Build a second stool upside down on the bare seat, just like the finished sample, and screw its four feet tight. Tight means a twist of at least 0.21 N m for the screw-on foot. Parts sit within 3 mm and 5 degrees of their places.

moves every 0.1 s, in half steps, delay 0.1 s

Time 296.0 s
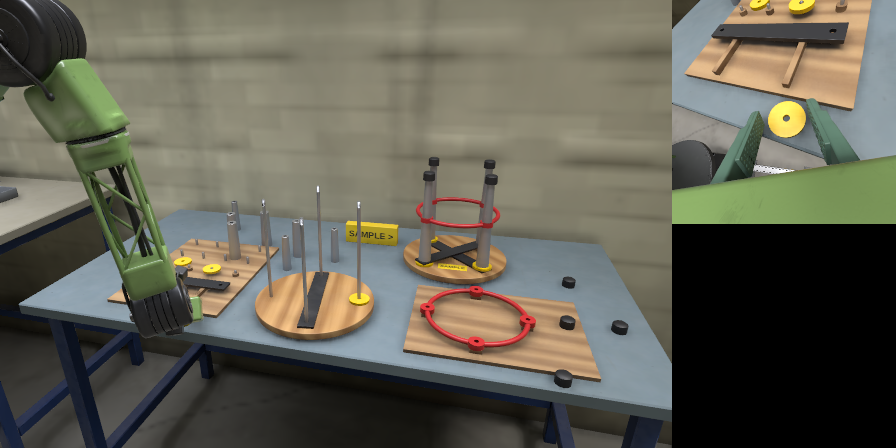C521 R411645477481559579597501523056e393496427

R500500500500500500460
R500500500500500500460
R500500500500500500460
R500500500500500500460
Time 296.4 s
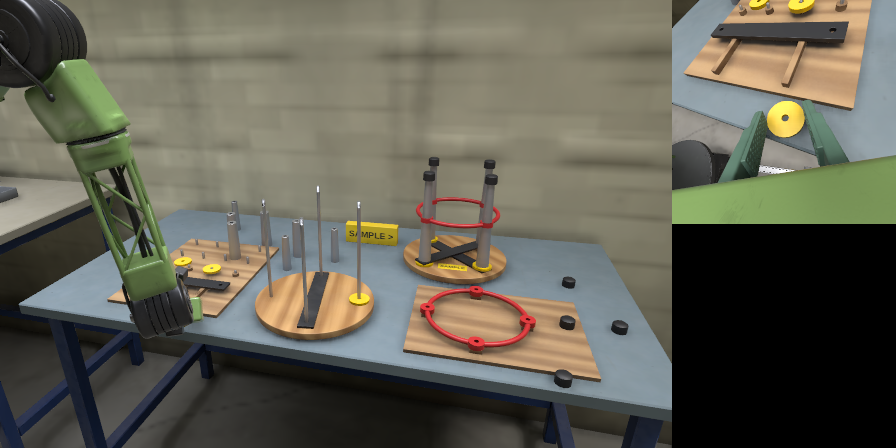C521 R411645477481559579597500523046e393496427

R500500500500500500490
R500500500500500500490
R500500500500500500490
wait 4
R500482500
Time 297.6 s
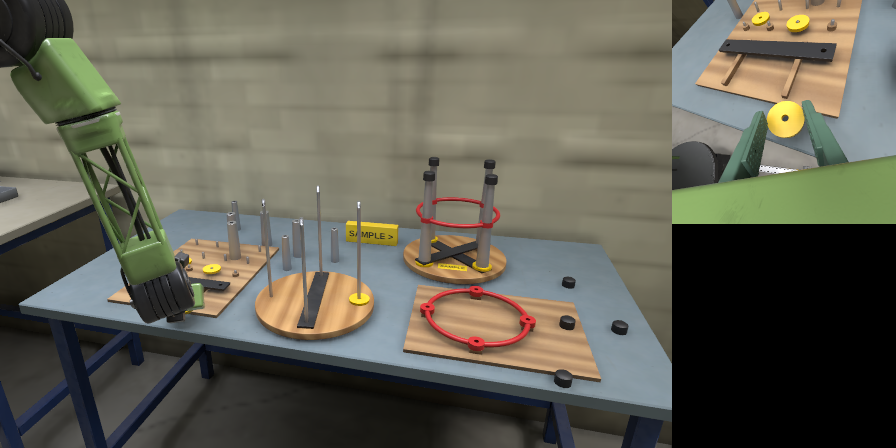C521 R414635477482559579597501522045e389490426

R563408488502508499500
R567406487500510500500
R571408488500510500500
R573410488500510500500
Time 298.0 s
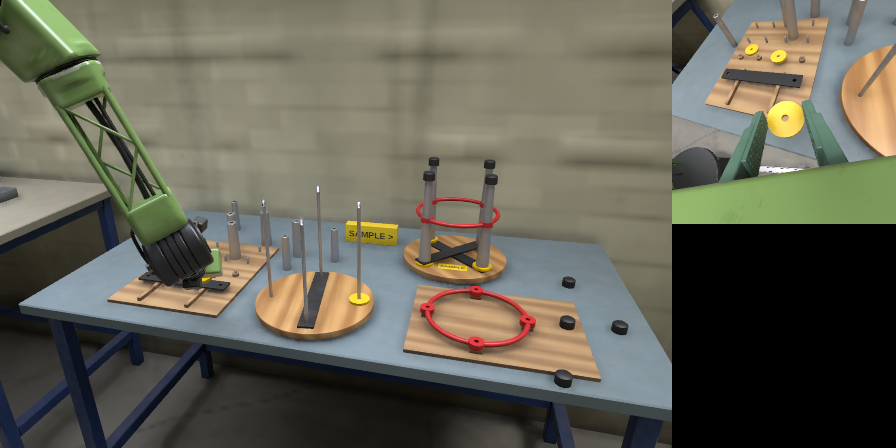C521 R430611474487559580599501516045e380475423

R575412487502510499500
R575414487501510498500
R579416486500510500500
R583420485500512500500
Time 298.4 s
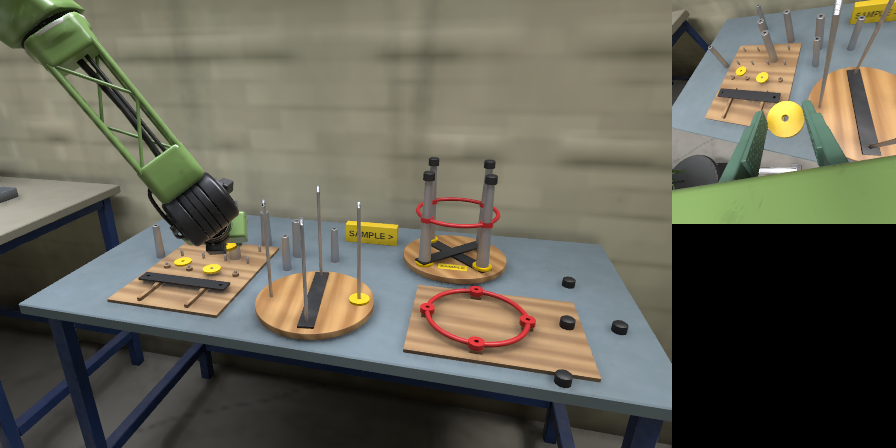C521 R447592471493559580600501508045e375468420

R587424486502512499500
R591428485502510499500
R595438484499510498500
R595458484501510498500
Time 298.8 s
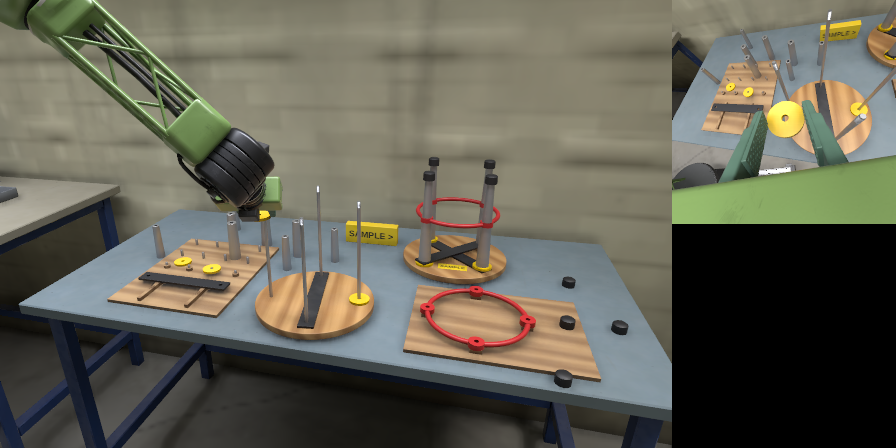C521 R465578468498559581600501502045e375468419

R591480483502508499500
R571504486
R543514492
R520512497
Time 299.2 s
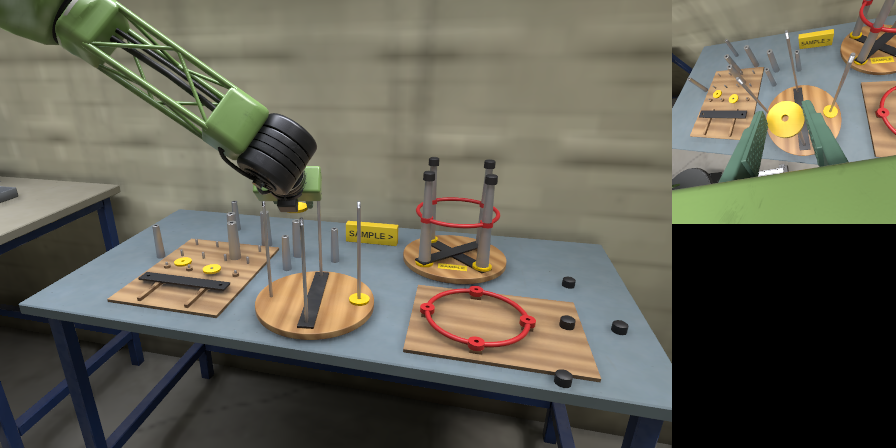C521 R483574465501559581600501498045e383479417

hold
hold
hold
R501508502498500499500
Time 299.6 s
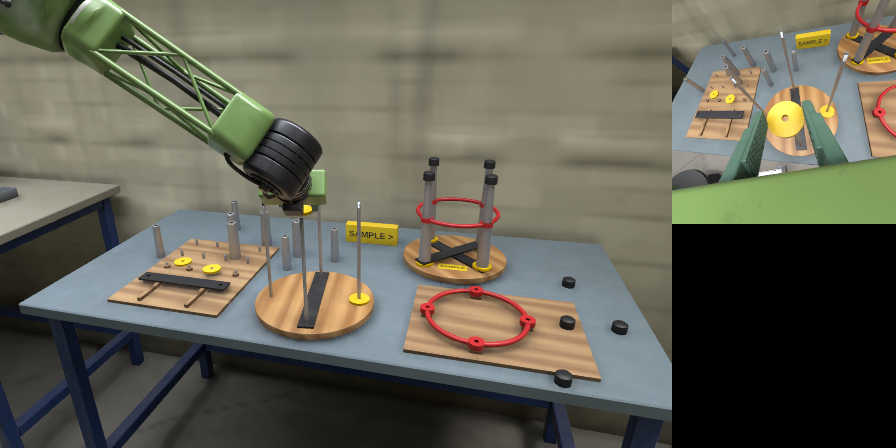C521 R484575465502558581600500497045e383479416

R501514502
R501516502
R500518500
R500520500
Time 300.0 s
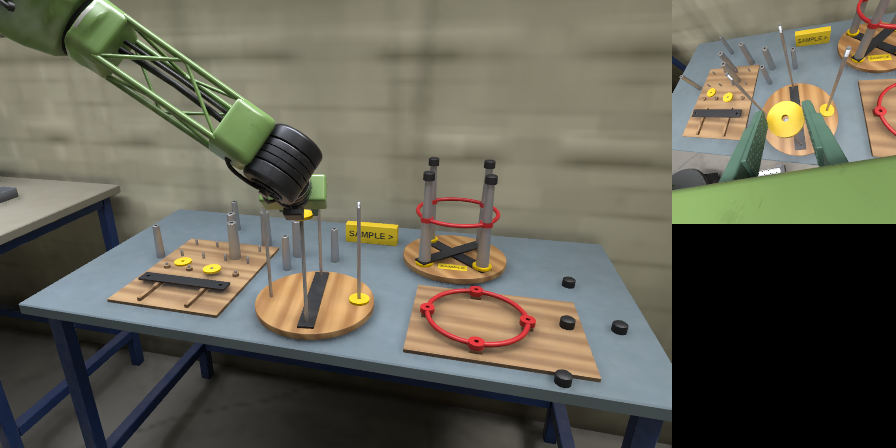C521 R484578465502559581600500497045e384480417

R500524500
R500538500
R500554500
R500574500
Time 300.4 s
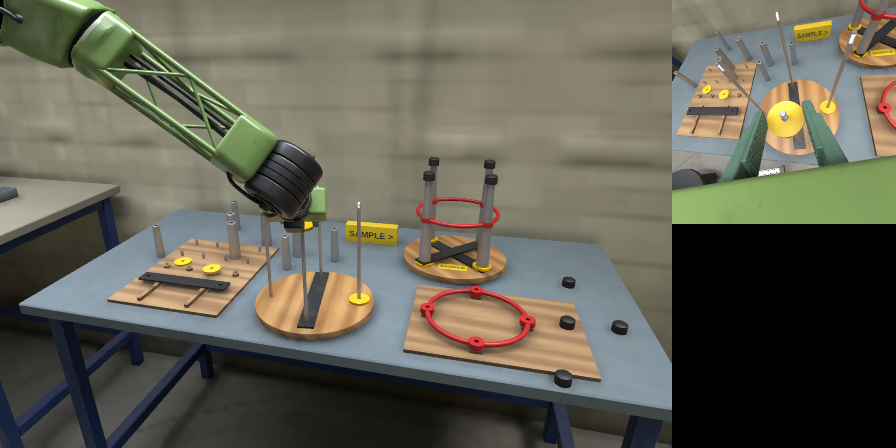C521 R484585465502559580600500497045e385483417

R500586500
R500592500
R500592500
R500592500
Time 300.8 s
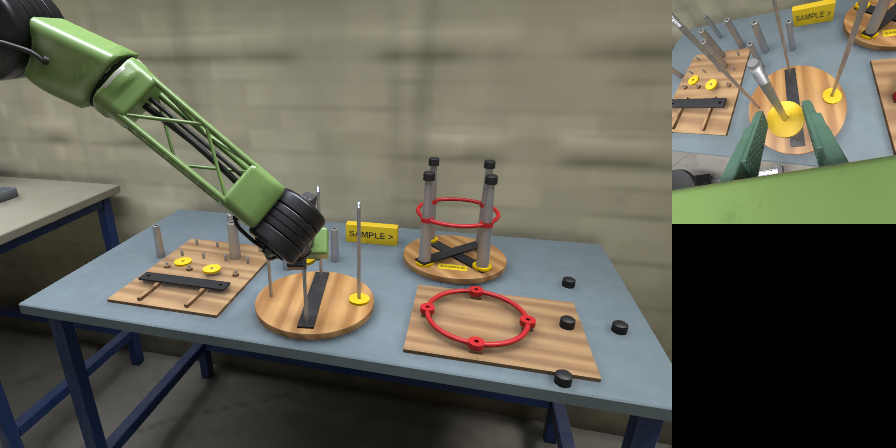C521 R484604465502559581600500497045e391494417

R500594500
R500592500
R500590500
R500576500
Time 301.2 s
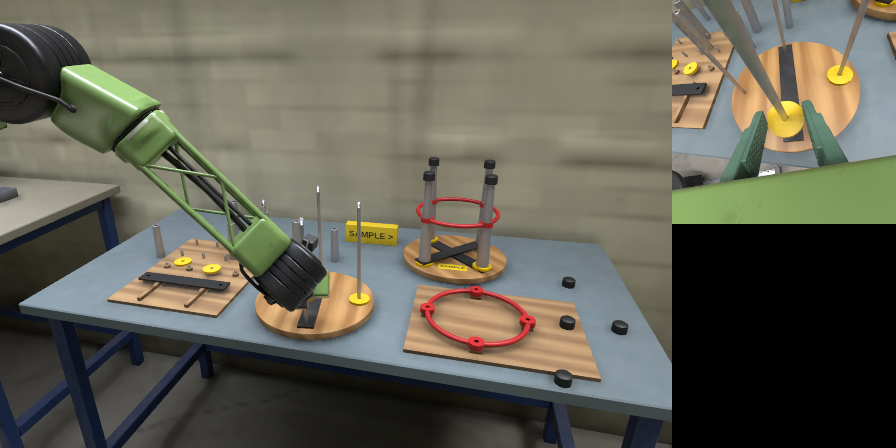C521 R484625465502559581600500497045e397507416

R500560500
R498540501
R500526500
R500512500
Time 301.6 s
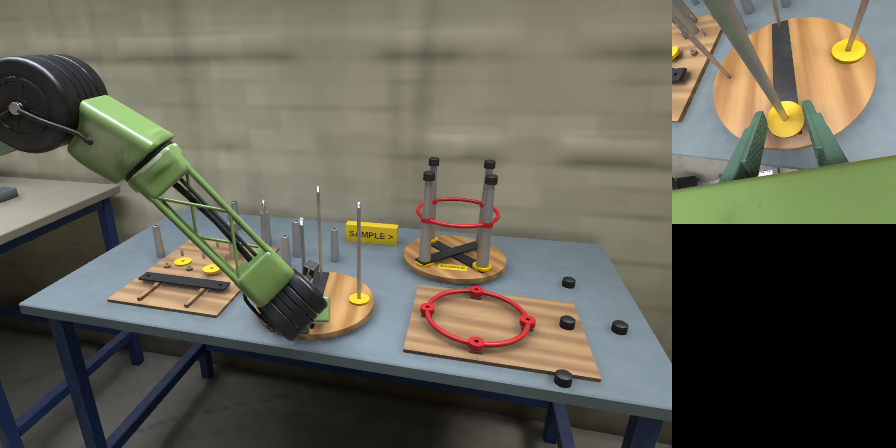C521 R484637465502559581600500497045e401518416

hold
hold
R500500500500500500515
R500500500500500500509
hold
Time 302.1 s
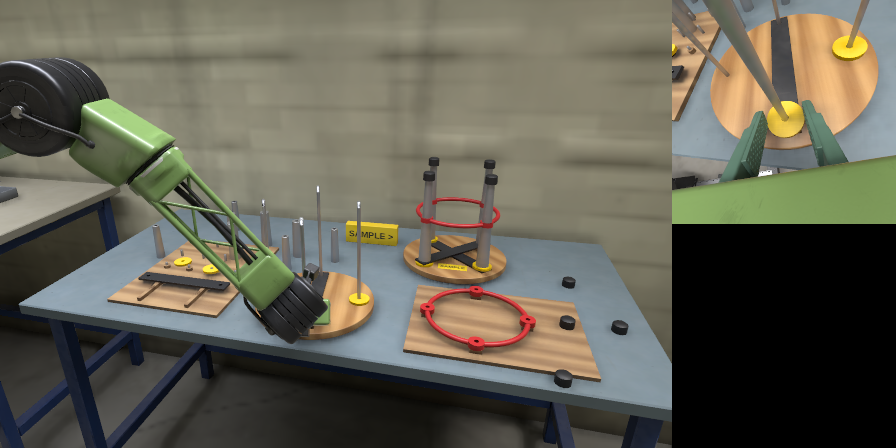C521 R484638465502559581600500497046e401518416

hold
R500496500
R499478496498498501500
R498454494498496501500
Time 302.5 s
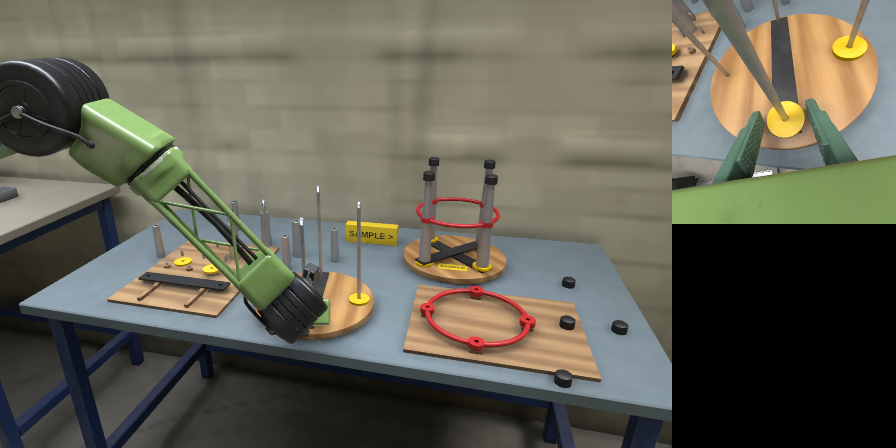C521 R484638465502559580600500497054e401518416

R497424490496490499500
R497402488492482500504
R493392491485472500500
R495398495481462497500
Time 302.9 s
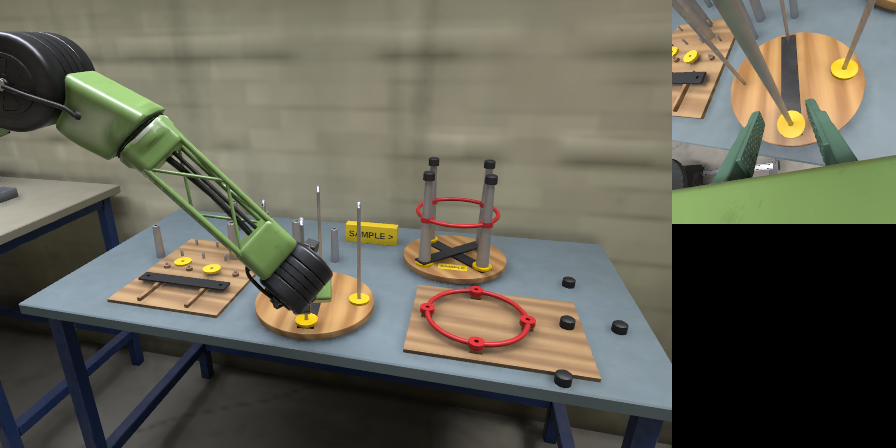C521 R483619463494563577600500508057e396505417

R494406500478456496500
R494410502477454494500
R494414508479454493500
R494416514479452491500
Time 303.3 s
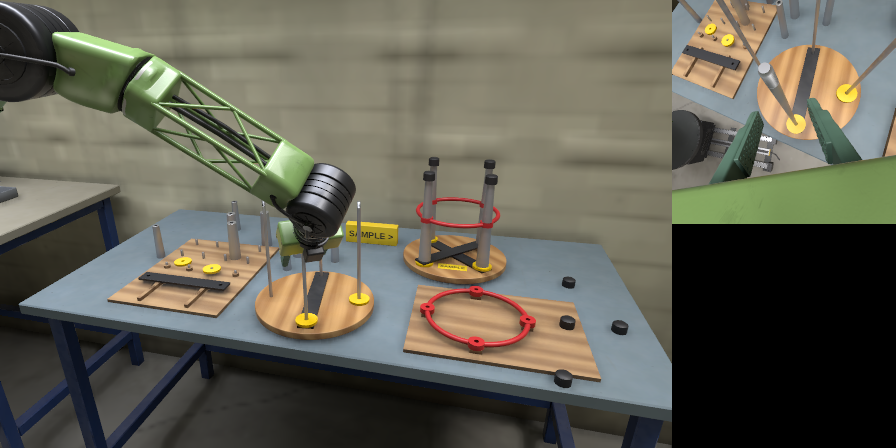C521 R482598463474576560592499540058e394499424

R494420523480452489503
R491424536482452486500
R488434547481452485494
R483444559483454484500
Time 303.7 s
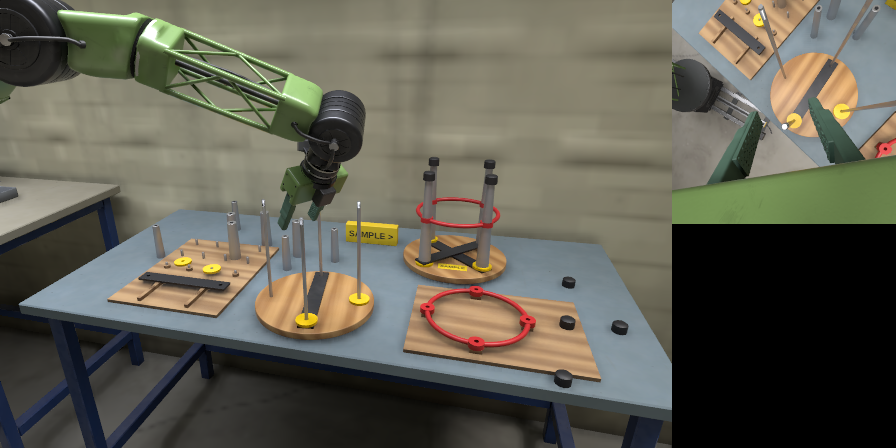C521 R480582467465585540575499567061e392496433

R477458567487454483500
R470474571486452481500
R465490574488452479500
R459498576492454477500
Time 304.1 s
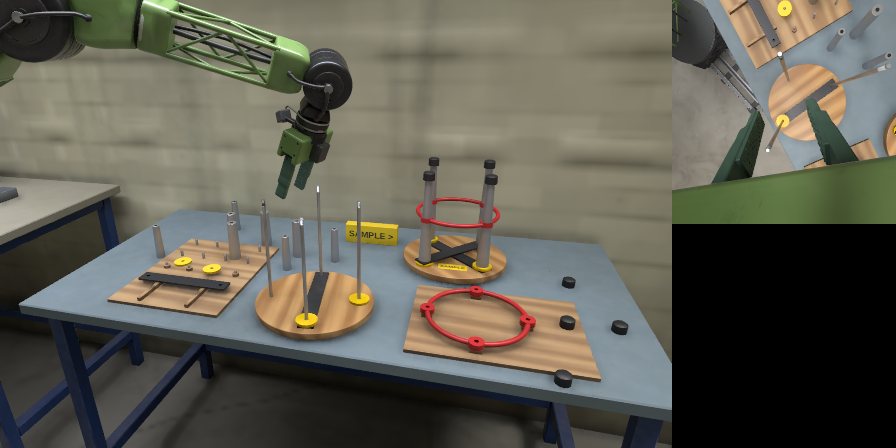C521 R475573481467593517546500589055e385488449

R455508571494454479500
R453516569494454477500
R450524566495454476500
R447526563500454477500
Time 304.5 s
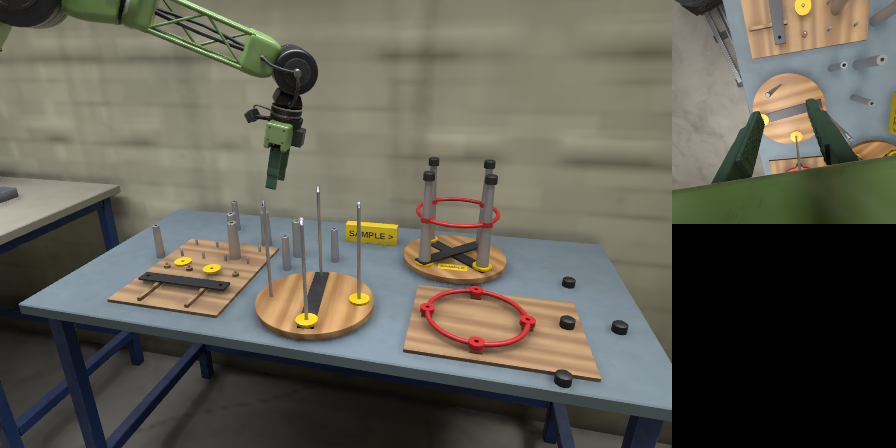C521 R465575497480598503512500599055e374475463

R446530561502456477500
R444532559504456476500
R442532558506454477500
R442536554507454479500
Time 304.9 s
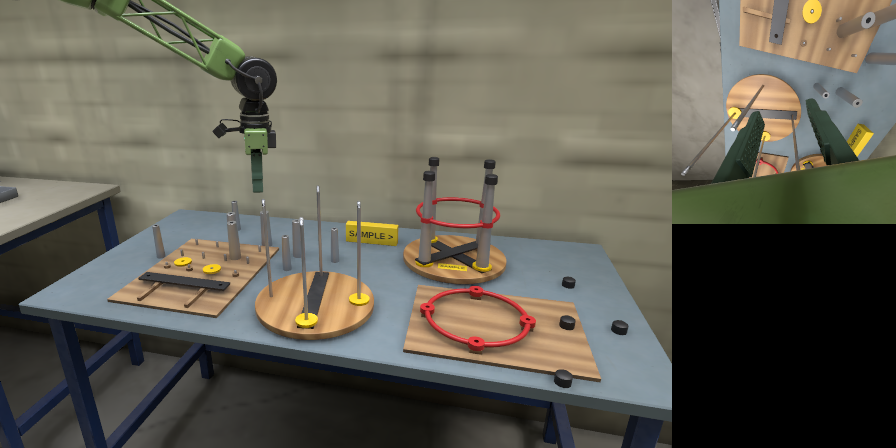C521 R451582512500600500472500596055e358460474

R438538555509454479500
R436538553513454480500
R435538549514456482500
R440540546514458484500
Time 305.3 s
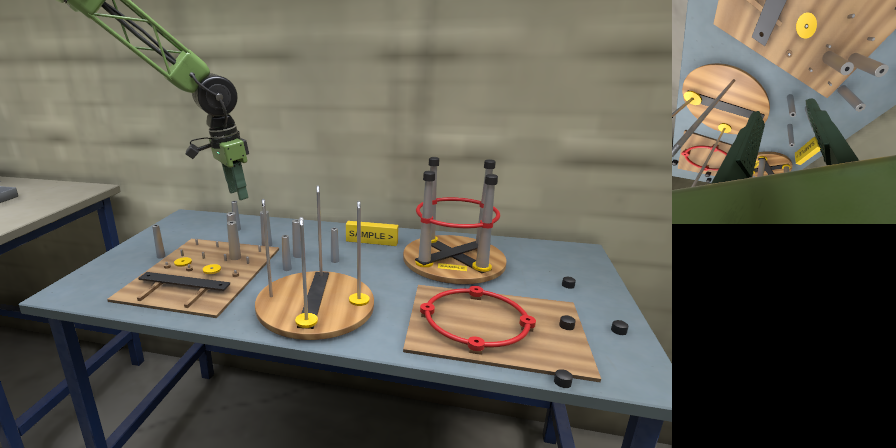C521 R439590523513599509443500582055e351455477

R445534540515462486500
R453530532514468490500
R460526526510472493500
R463524525509476493500
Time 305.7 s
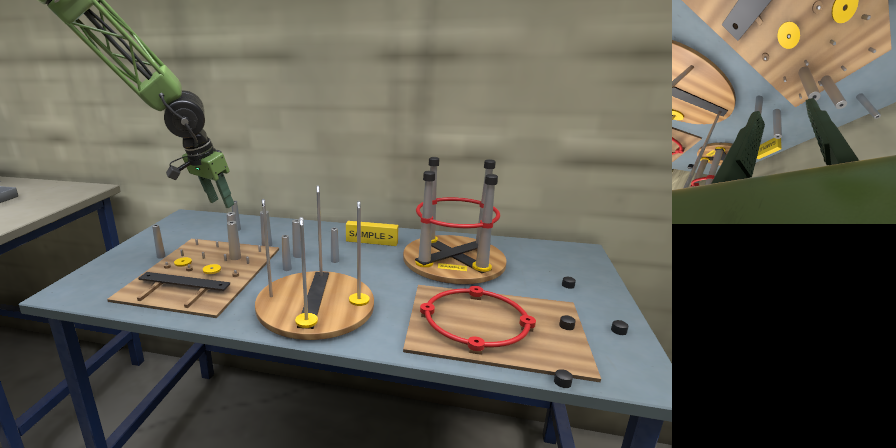C521 R427598532519595524422500563055e346452480

R466520520509478495500
R470520519509480495500
R471520516509480495500
R469518517509480495500
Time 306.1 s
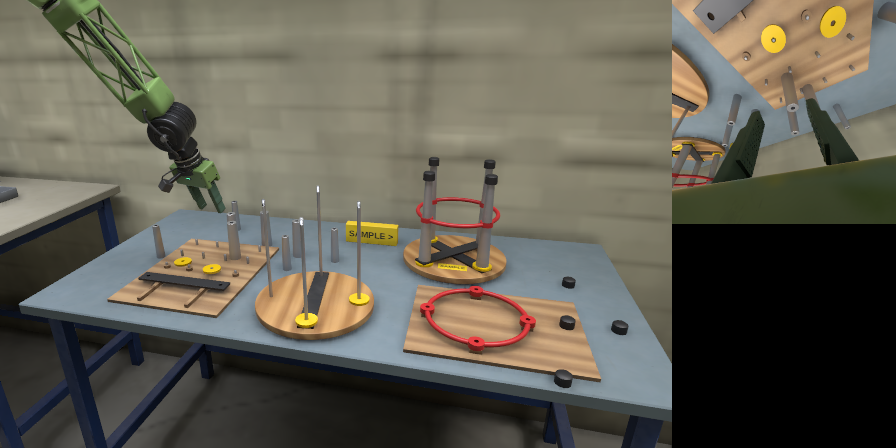C521 R418603537518592534412500547055e346453482

R469520517510480497500
R468522517510480497500
R464526519512478497500
R458528520513474496500
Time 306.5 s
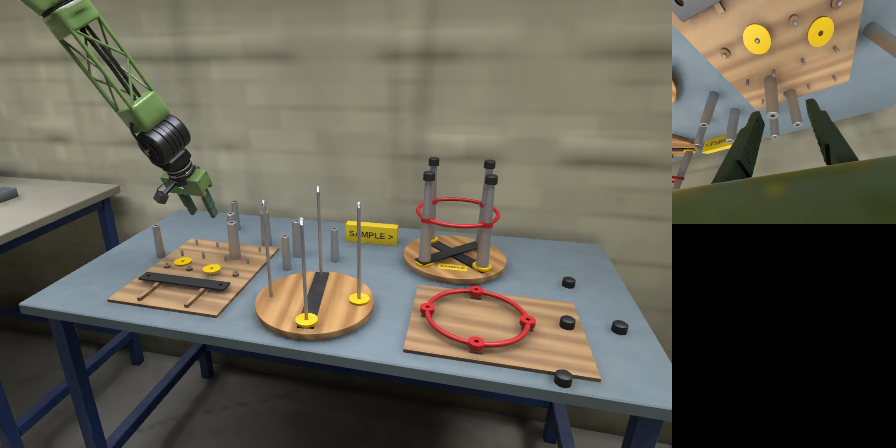C521 R412607540515589542406500535055e347454483

R450538522513472496500
R444548524513472496500
R438564524514474498500
R438578522512478499500
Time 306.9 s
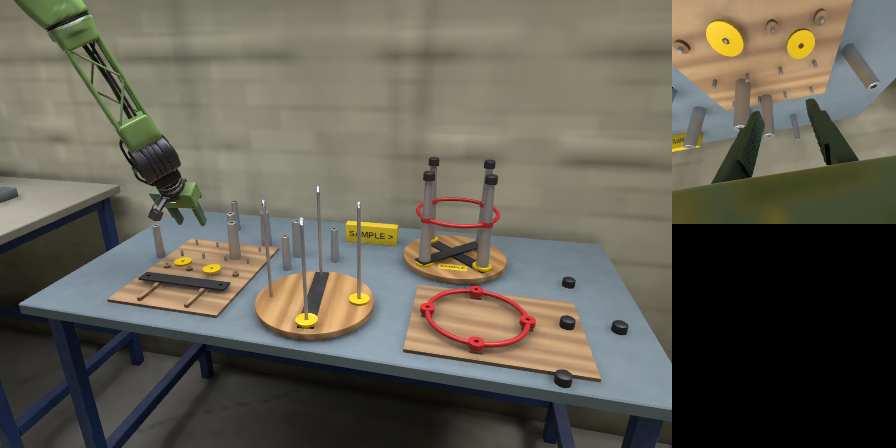C521 R399618546507584554401500513055e353462487

R452574515508484500500
R473556508
R490532503
hold
